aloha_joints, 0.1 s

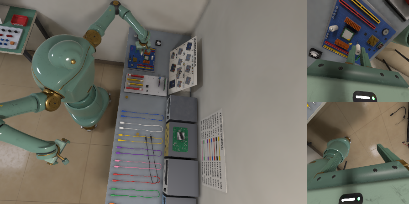R joints 38 143 -29 124 158 -84 25, 300 -458 276, 0 0 -100, 0 -100 0, 110. L joints 71 93 -63 118 122 -103 7, 385 460 105, 0 0 -100, -77 -64 0, 15. Torso joints 232. Base. Camera 647 -355 1371, 0 34 -94, 91 40 14
[1.247, 1.628, -1.100, 2.056, 2.126, -1.799, 0.119, 0.14, 0.657, 2.498, -0.513, 2.168, 2.763, -1.472, 0.440, 1.00, 0.232, 0.000, 0.000, 0.000]

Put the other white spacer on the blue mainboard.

[1.240, 1.630, -1.108, 2.059, 2.112, -1.781, 0.113, 0.09, 0.658, 2.498, -0.513, 2.168, 2.763, -1.472, 0.440, 1.00, 0.232, 0.000, 0.000, 0.000]
